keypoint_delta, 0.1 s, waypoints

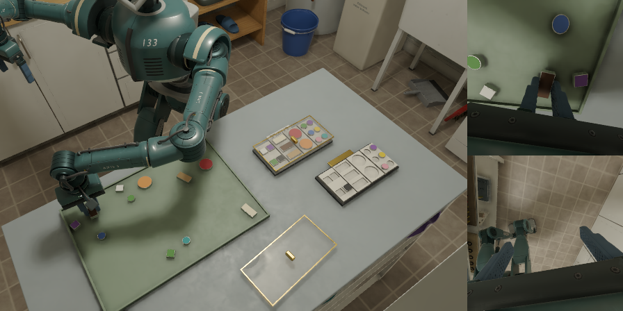R -710 788 943, 0 100 0, -88 0 47, 110. L -407 926 515, 0 100 -1, -88 0 -48, 21. Base. Camera 958, 0 79 61, 100 0 0

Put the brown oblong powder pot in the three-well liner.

R500500500 L505487501507501503492501495 B500500500
